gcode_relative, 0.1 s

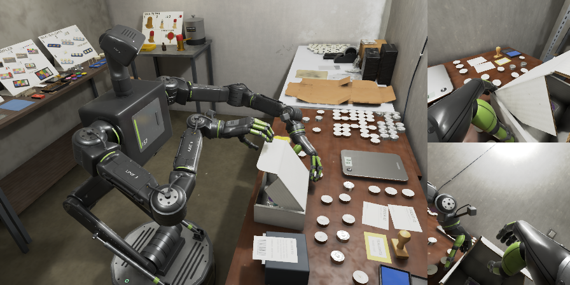R 495 66 217, 68 19 -71, 69 18 70, 51, tips 15 14 124, 21 81 125, 4 79 125, -13 79 122, -28 80 109. L 611 137 61, -17 -59 -79, -97 26 1, 96, tips 15 12 123, 21 -97 126, 4 -106 125, -13 -107 121, -28 -104 102. Base. Camera 724 -755 761, -38 76 -54, 91 40 -8

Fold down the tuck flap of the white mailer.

T1 G91 G1 X4.4 Y0.6 Z8.8 A-1.5 B6.0 C-1.0 S50.6
T1 M100 (little) 0.1 1.0 0.3
T2 G91 G1 X0.0 Y-0.2 Z-0.4
